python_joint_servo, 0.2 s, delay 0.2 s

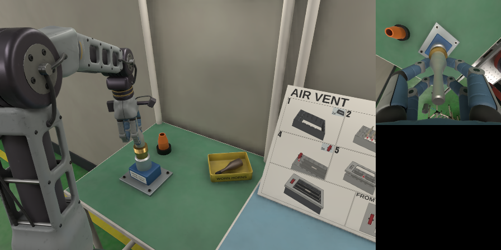R joints -27 4 111 0 65 170, 699 196 180, 0 0 -100, -79 -61 0, 26, tips 19 -21 146, 18 21 146, -18 5 141, -18 -6 141. Torso joints 216. Camera 241 -374 684, 66 50 -55, 57 -82 -6
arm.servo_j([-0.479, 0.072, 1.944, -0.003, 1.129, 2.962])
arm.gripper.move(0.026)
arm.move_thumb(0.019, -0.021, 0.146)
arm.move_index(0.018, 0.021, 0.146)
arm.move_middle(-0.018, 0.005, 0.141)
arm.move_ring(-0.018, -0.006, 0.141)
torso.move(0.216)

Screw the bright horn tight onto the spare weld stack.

arm.servo_j([-0.481, 0.064, 1.953, -0.009, 1.120, 2.947])
arm.gripper.move(0.014)
arm.move_thumb(0.019, -0.021, 0.145)
arm.move_index(0.018, 0.022, 0.146)
arm.move_middle(-0.018, 0.006, 0.141)
